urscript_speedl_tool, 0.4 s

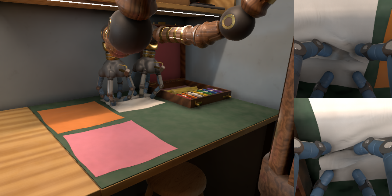R -8 302 1102, -11 99 -4, -98 -10 16, 63, tips 0 -43 178, 40 0 177, 0 40 177, -40 0 177. L -127 302 1011, 6 99 9, -16 10 -98, 64, tips 0 43 178, 40 0 177, 0 -40 177, -41 0 177. Base. Camera 324, 1 28 96, 100 -3 0

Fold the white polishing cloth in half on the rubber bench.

speedl(in_tool([-0.003, -0.009, 0.000, 0.00, 0.00, 0.00]), a=5) # right
rq_move(197) # right
set_thumb([0.000, 0.011, -0.003]) # right
set_index([-0.014, 0.000, -0.002]) # right
set_middle([0.000, -0.011, -0.002]) # right
set_ring([0.011, 0.000, -0.003]) # right
speedl(in_tool([-0.001, 0.009, 0.001, -0.01, 0.01, 0.00]), a=5) # left
rq_move(195) # left
set_thumb([0.000, -0.013, -0.003]) # left
set_index([-0.014, 0.000, -0.003]) # left
set_middle([0.000, 0.014, -0.003]) # left
set_ring([0.015, 0.000, -0.002]) # left
set_base([0.000, 0.000, 0.000])
